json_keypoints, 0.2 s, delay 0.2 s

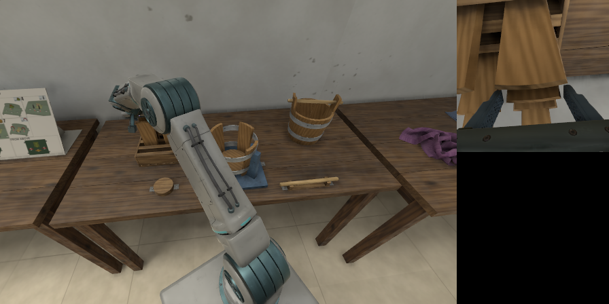R 796 51 176, 58 -26 -78, 41 91 0, 87. Base. Camera -7 108 678, 60 -36 -71, -52 -85 0
{"arm": {"points": [726.5, 81.8, 269.3, 773.7, 2.0, 176.3, 817.5, 99.3, 176.3]}, "base": [0.0, 0.0, 0.000]}

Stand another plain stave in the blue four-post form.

{"arm": {"points": [726.6, 82.0, 269.1, 777.1, 9.5, 176.1, 814.4, 92.1, 176.1]}}
